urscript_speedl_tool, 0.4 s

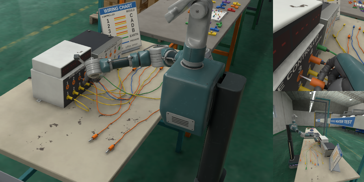R -193 999 1665, -41 89 20, 40 -3 92, 3, tips 18 34 105, 18 58 108, 7 44 63, -10 42 56, -22 41 51. Base. Camera 1948, 4 53 85, 100 -7 0

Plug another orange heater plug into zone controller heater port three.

speedl(in_tool([0.016, -0.002, 0.010, 0.00, 0.00, 0.00]), a=5)
rq_move(255)
set_thumb([0.005, 0.023, -0.017])
set_index([0.005, -0.020, -0.020])
set_middle([0.000, 0.000, 0.000])
set_ring([0.000, 0.000, 0.000])
set_little([-0.001, 0.002, 0.000])
set_base([0.000, 0.000, 0.000])
